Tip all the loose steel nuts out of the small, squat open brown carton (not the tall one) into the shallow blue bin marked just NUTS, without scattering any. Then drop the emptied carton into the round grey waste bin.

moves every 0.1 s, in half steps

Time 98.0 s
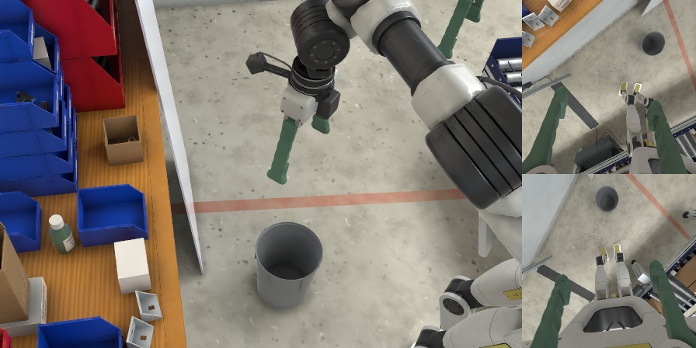C552 R606698494500600500558500582124e670617536 L526706423500600500558500582124e565626360

hold
R500506500 L500506500
R498516502e489520511 L498518502e498512504
R496530502498500498500e477540519 L496530502498500498500e496524506
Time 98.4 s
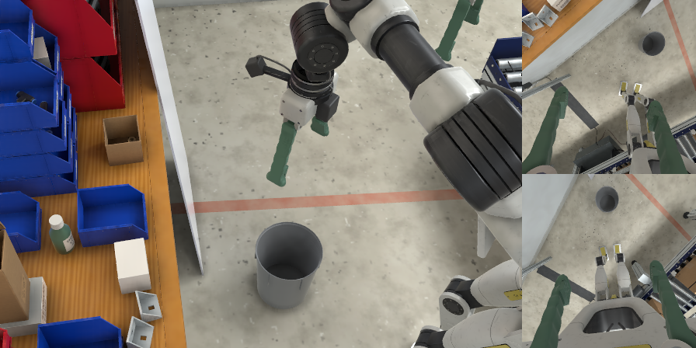C552 R606701494500600500558500582124e669619537 L526710423500600499558500582124e565627361

R496540502e467556526 L498540500e494538504
R498544502e464564528 L498544502e494542496
R502554500e458572533 L500554500e492548494
R500550498500500498500e467564524 L502546500e496546496
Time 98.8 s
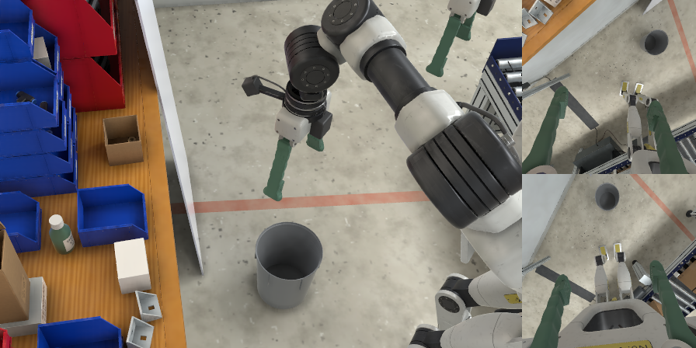C552 R606712495501600499558500582124e661633544 L525721424501600499558501582124e563636361

R496548502e475558516 L502538498e498542496
R494552504498500496500e477556515 L500536498e498540498
R492558504496500494500e477556515 L500540500e498542498
R492560506496500494500e477556515 L500540502e498542498
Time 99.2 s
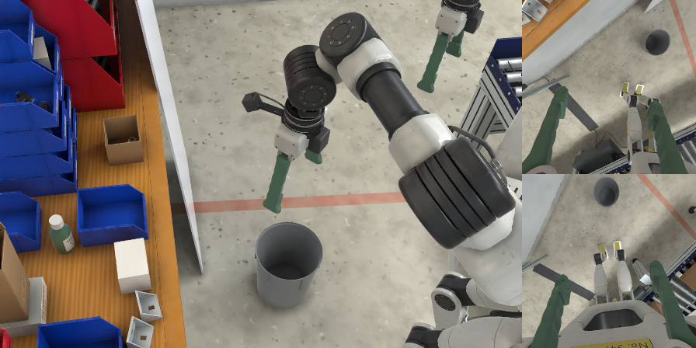C552 R604724496504600497558500582124e656646548 L526729424501600499558500582124e562646360

R494554504496500494500e481552511 L500536500e500540498
R494552502e483552511 L502536500e500538498
R494552502498500496500e483552511 L502538498e500538498
R496552504498500496500e485550511 L500538500e500538496
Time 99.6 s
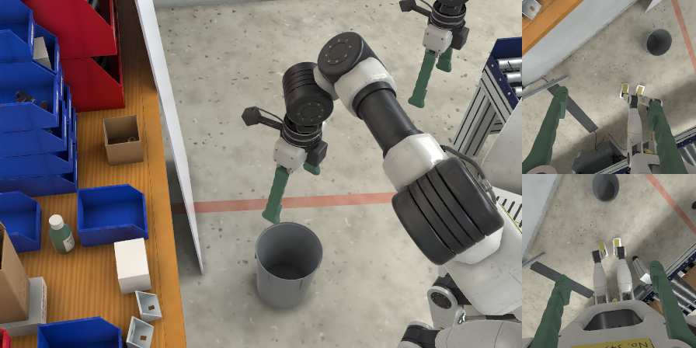C552 R603736496508600495558500582124e652658550 L526737423501600499558500582124e562654360

R494550504498500496500e486548509 L500536500e500538498
R494548504498500496500e486548509 L500536500e500538496
R496546502498500496500e486546509 L500538500e500538496
R496544502498500496500e488546509 L500536500e502536496
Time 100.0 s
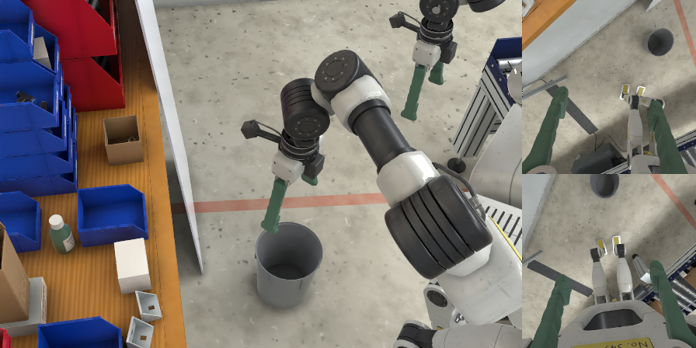C552 R602746497511599493558500582124e648668552 L526746423501600499558500582124e562663359

R496544502498500496500e490546509 L500536500502500500500e504536496
R496540502498500498500e492542506 L500532500e506534496
R498528502e496532502 L502522500500500502500e506528500
R500514502e500516500 Le506512500
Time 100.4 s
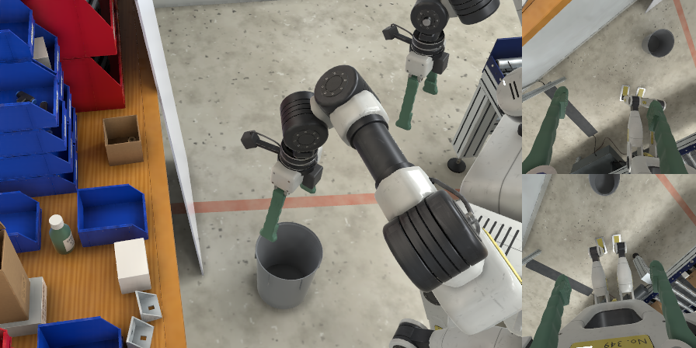C552 R601754498512599492558500582124e647677554 L526752423500600500558500582124e563670359

hold
hold
hold
R498502500
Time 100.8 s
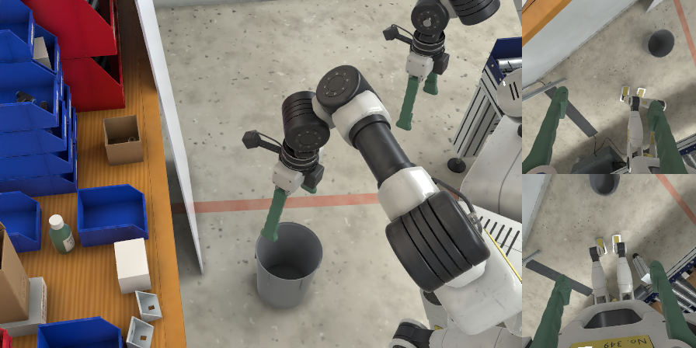C552 R601754498512599492558500582124e647678554 L526751423500600500558500582124e563670359

L498502498
L487502489502510506500
L471504476505522516500
L452506461510536525500
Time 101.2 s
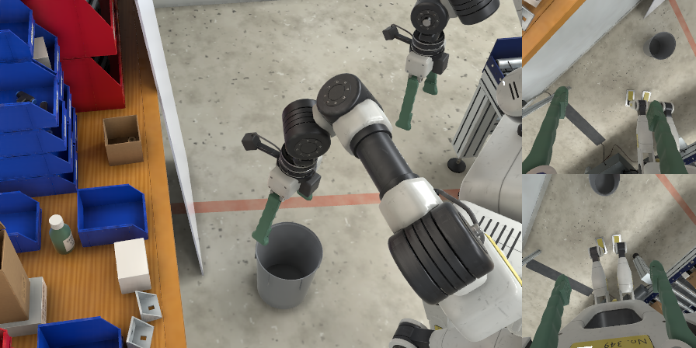C552 R601754498512599491558500582124e647678554 L521752420492600503567503575124e564672354

R500500498500500498500 L437506448512548535500
L431506444510552541500e530548398
L433506446508554542500e534556400
L439504456507552544500
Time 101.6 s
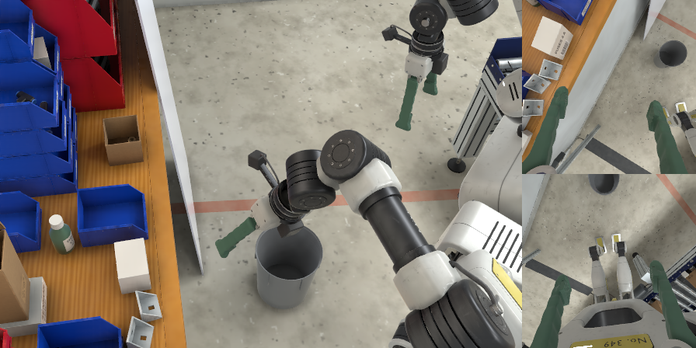C552 R601754498512599491558500582124e647678553 L507753408468593519587521544124e569682333

R500500502 L444504461505550544500
L450504469502544540500
L461504480502536534500
L469504488500530530500
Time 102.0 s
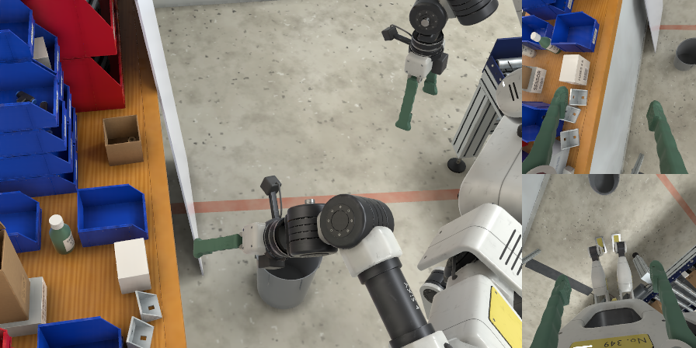C552 R601754498512599491558500582124e647678553 L497754402452581535588545516124e569704315

L471502490500526528500
L474502494500524526500e498574468
L476502497500522526500e513548475
L478502499500520526500e525534476
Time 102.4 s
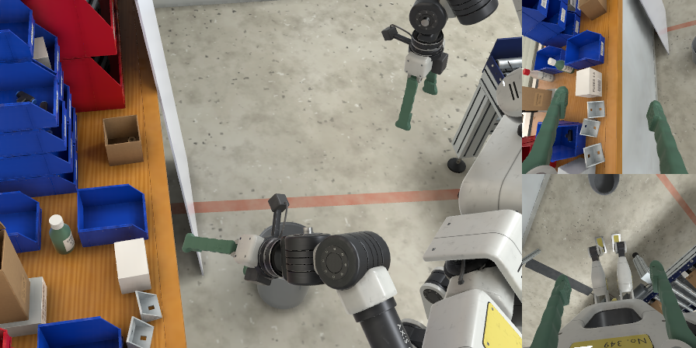C552 R601754498512599491558500582124e647678553 L491754401444570544578562500124e569720308

L478502503500522526500e537518478
L472500508498526534500e549504477
L465498514498530542500e547508477
L459494526499532550500
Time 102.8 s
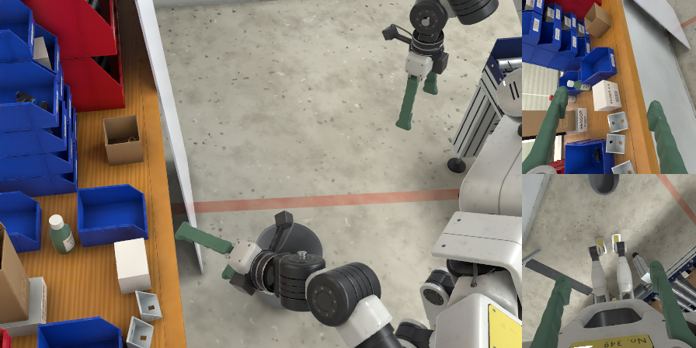C552 R601754498512599491558500582124e647678553 L485754404438555556557581484124e578723303

L452492539497532556495
L447490555496528560500
L444488569494522562491
L445486583490514563500
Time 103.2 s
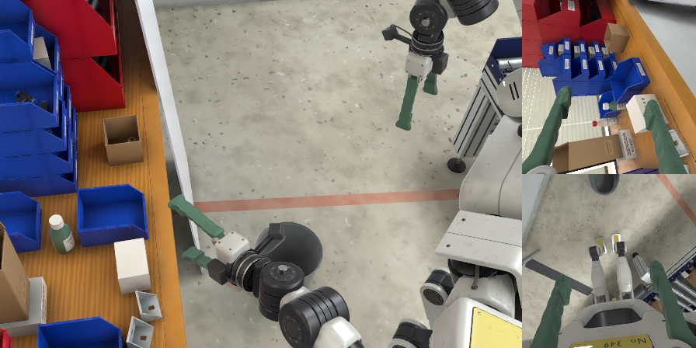C552 R601754498512599491558500582124e647678553 L473752417431528567512595472115e574731303

L445486591487504559500
L448492595485494553500
L450496597481486547500
L454500595478480539500
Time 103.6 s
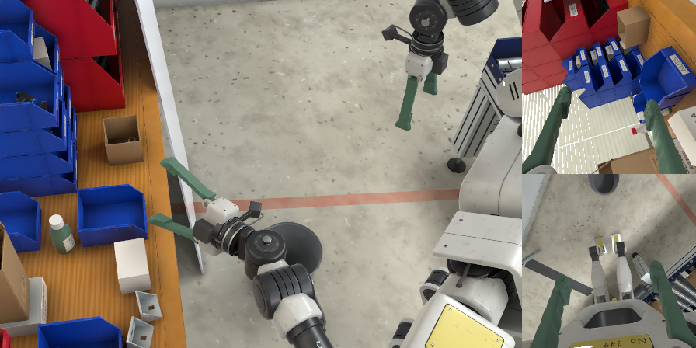C552 R601754498512599492558500582124e647678553 L462750437421509561478588458115e552745314

L459506589476476529500e398576602
L463510582473474522500
L467510578471472516500
L468516576469470512500
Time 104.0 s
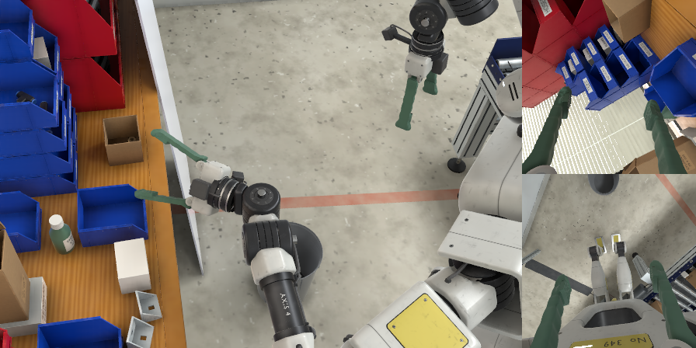C552 R601754498513599492558500582124e647678553 L453753455410507543476573436115e532760338

L468518576468470506500
L472518574466472500500
L474518570466472498500
L476518568466474494500
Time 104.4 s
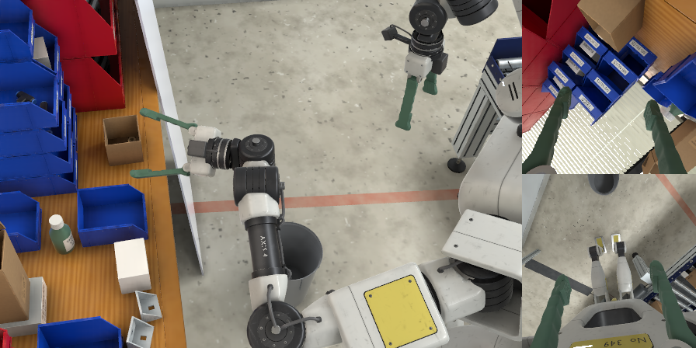C552 R601754498513599492558500582124e647678553 L447756470403515521490553416115e520766369

L482520565465476490500
L486522561467478486500
L488524561467478484500e508508634
L494528564465480478500e518498633
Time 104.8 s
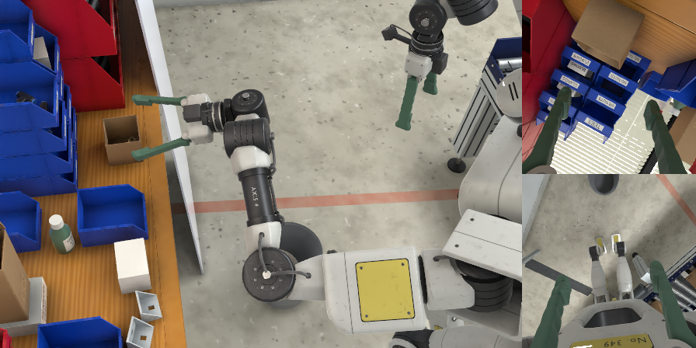C552 R601754498513599492558500582124e647678553 L444761484404528499509529405115e519770400

L500534566462482474500e526484637
L504538562464484474500e530474626
L509536552471488476500e532476604
L510530533481492481500
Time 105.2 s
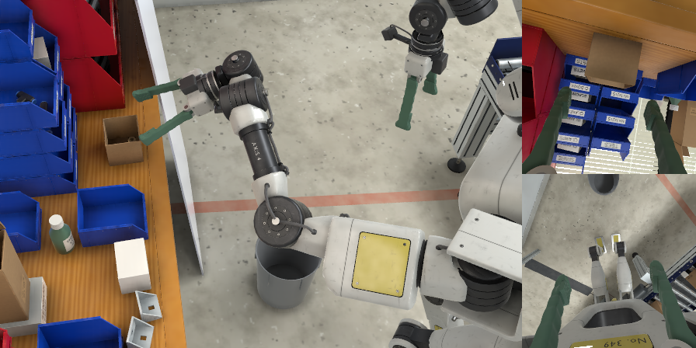C552 R601754498513599491558500582124e647678553 L445768497412543481522502403115e525765427

L507516514
L502506502500500498500
hold
hold
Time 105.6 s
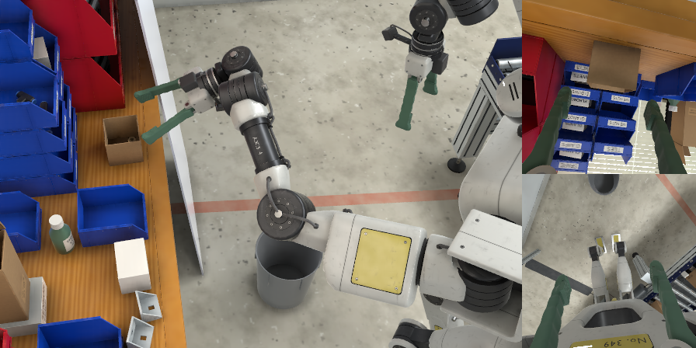C552 R601754498513599491558500582124e647678553 L445769497413545479523500403115e526765431

hold
L486514495498500506500
L471532490497502512500
L457548487495502520500
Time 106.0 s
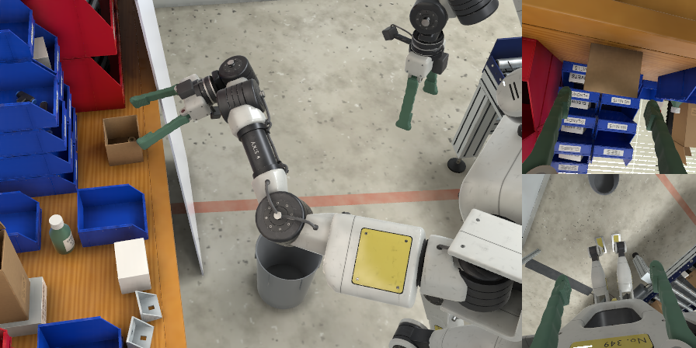C552 R601754498512599491558500582124e647678553 L441773496410539479523500403115e525765428

L453554487495502524500
L457552487495502518500
L465542490497502510500
L474530494
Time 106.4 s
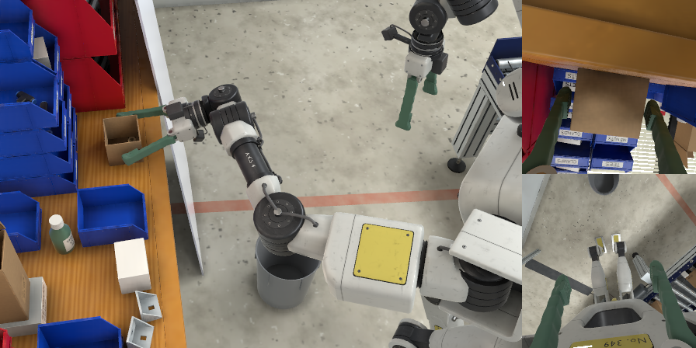C552 R601754498513599491558500582124e647678553 L432784494406526478522499402115e524764425

L484520497500500502500
L494512500
L498504500
hold
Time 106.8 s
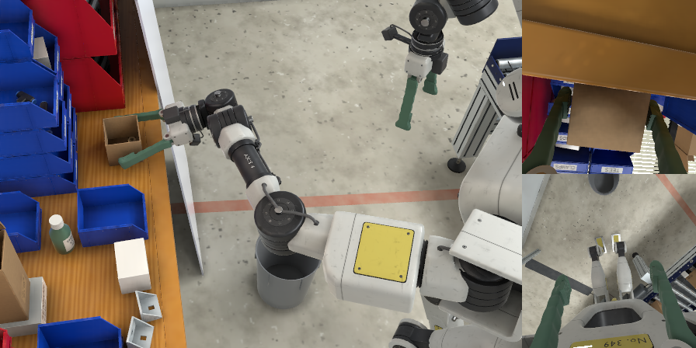C552 R601754498513599491558500582124e647678553 L431786493406526478522500403115e524764425

L500500500500500500466
hold
hold
hold
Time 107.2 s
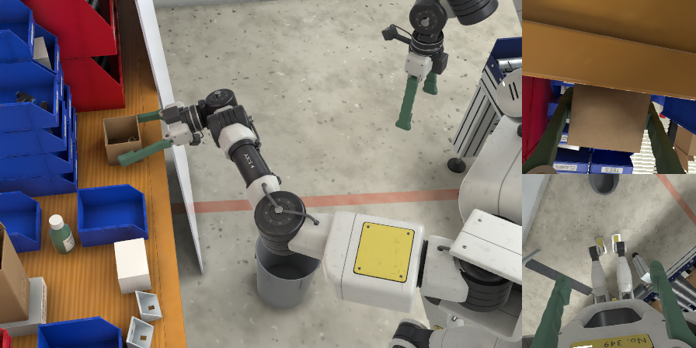C552 R601754498513599491558500582124e647678553 L431786493406526478522500403093e524764426

hold
hold
hold
hold
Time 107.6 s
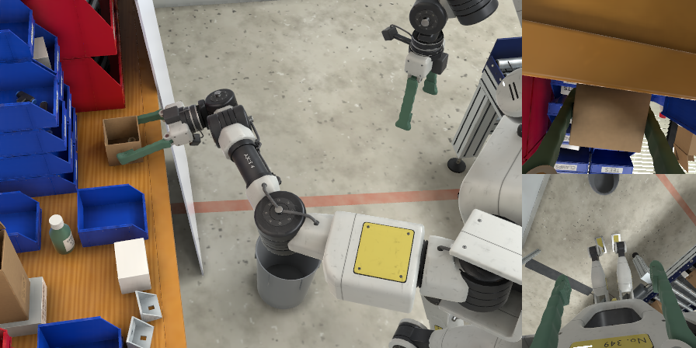C552 R601754498513599491558500582124e647678553 L431786493406526478522500403086e524764426

L500478500502502498500
L500452498
L499430486504500500500
L500420474508496502500
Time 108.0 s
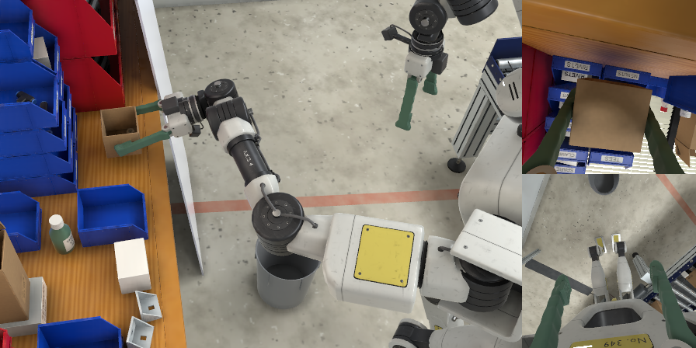C552 R601754498513599491558500582124e647678553 L431775491406527480522502402086e523761423

L497424454516494501500
L496438438526494498500
L494460424536494500500
L493476420544492501500
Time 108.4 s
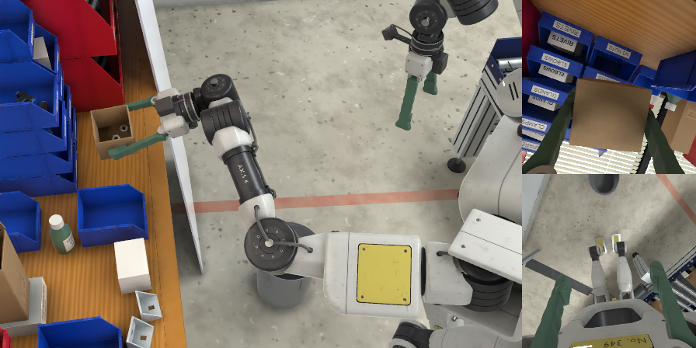C552 R601754498512599491558500582124e647678553 L430763477407532483526524406086e519763411

L494486428546492501500
L496486438546492501500
L497488446546492503500
L497492454546492503500
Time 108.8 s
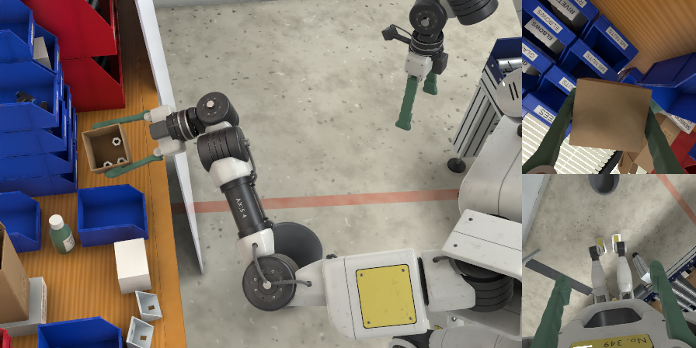C552 R601754498512599491558500582124e647678553 L429760464407536490530556422086e519772397

L498494466544492503500
L499496476544494503500
L499498486536494504500
L500500492526494504500
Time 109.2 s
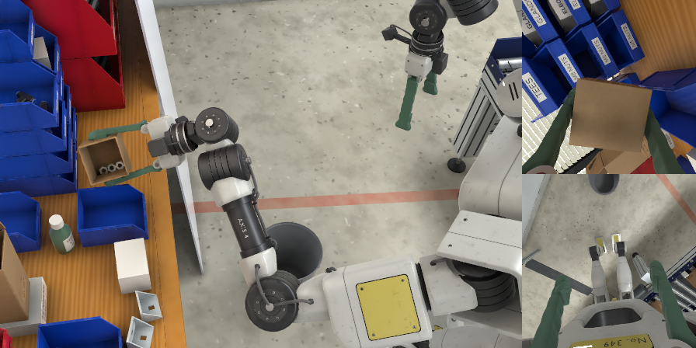C552 R601754498513599491558500582124e647678553 L429759459407536496532577444086e521778391

L498498498514498503500
hold
hold
hold
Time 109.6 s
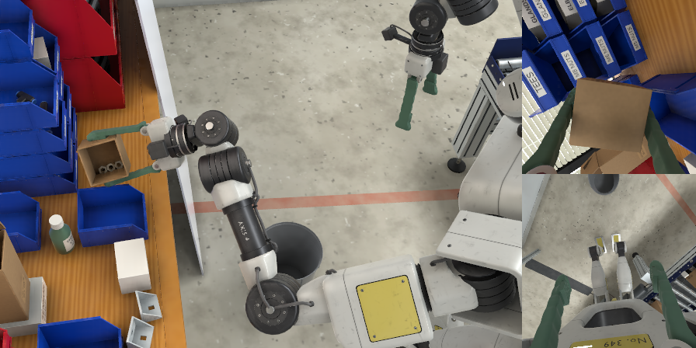C552 R601754498513599491558500582124e647678553 L429759459406535498531579447086e521779389

hold
L502502498514498501500
L502504498530496502500
L502510496542496504500
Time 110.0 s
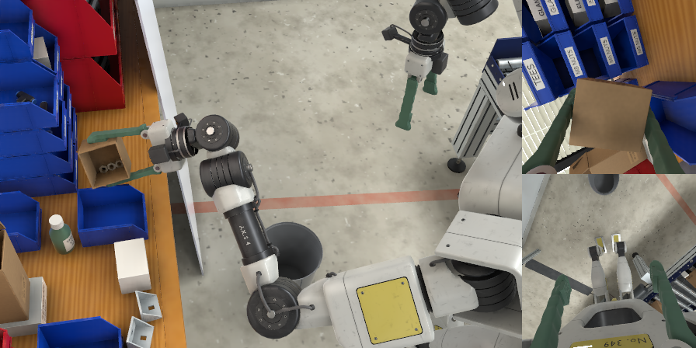C552 R601754498513599491558500582124e647678553 L429760459406534501531587461086e522781388

L502514494553494507500
L502514494557494509500
L501508490557494509500e518532465
L503502486553496509500
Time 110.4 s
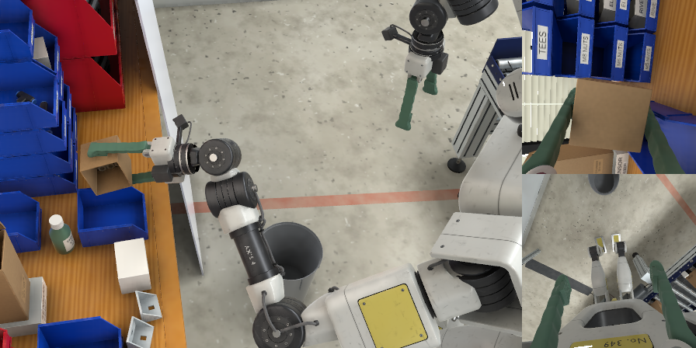C552 R601754498513599491558500582124e647678553 L429762457404527510527596502086e525788381

L503500484549496509500
L501498484541498508500
L501498486532498506500
L501496488528498506500
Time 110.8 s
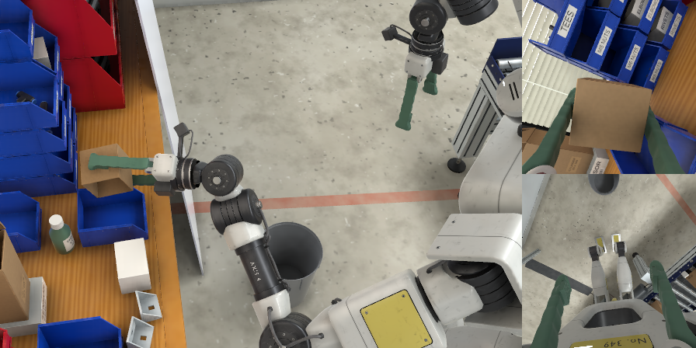C552 R601754498513599491558500582124e647678553 L430762454403517515521593530086e528794376

L501496490524500505500
L501496490522500503500
L501496490522500505500
L501496490522500505500
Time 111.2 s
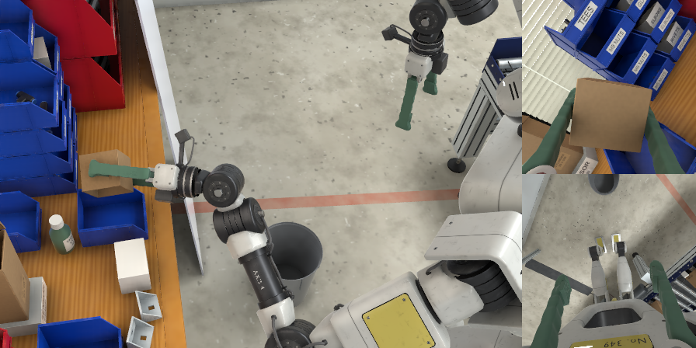C552 R601754498513599491558500582124e647678553 L430761452402511518519587546086e531797374

L501496488520500505500
L503498490520500505500
L501498488522500505500
L501500490522498503500
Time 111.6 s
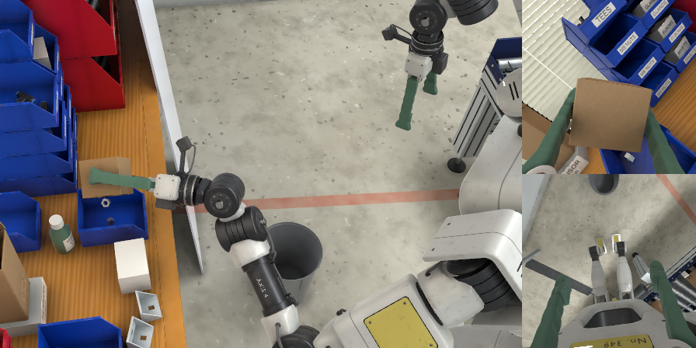C552 R601754498513599491558500582124e647678553 L431760449402505520516578560086e534801372

L501500490520498503500
L502500494512500503500
hold
hold
